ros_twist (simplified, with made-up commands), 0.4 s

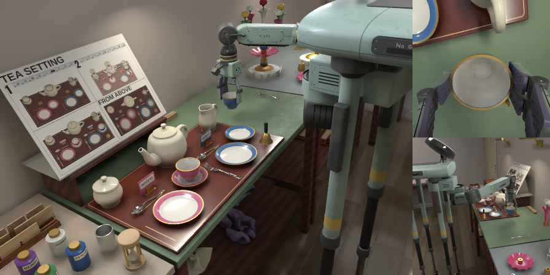R 666 -78 105, 1 -1 -100, 100 -4 1, 71. Base. Camera -219 843 643, 66 -57 -49, -69 -72 -9

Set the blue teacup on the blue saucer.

twist: {linear: {x: -0.141, y: 0.109, z: 0.015}, angular: {x: 0.01, y: 0.00, z: -0.68}}
gripper: {position: 0.061}
cmd_vel: {linear: {x: 0.000, y: 0.000}, angular: {z: 0.000}}
